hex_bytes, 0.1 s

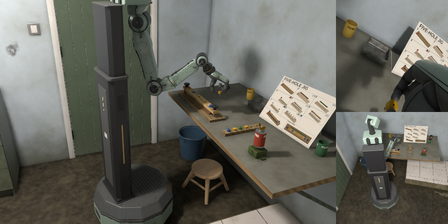R 343 698 1741, 4 100 -2, 100 -4 3, 7, tips 23 37 128, 24 72 130, 8 54 76, -14 52 68. Base. Camera 854, 1 43 90, 100 -2 0

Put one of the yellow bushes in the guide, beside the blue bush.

8CB7468297F67FF727FFF800800800800800800800800800800800800800800800
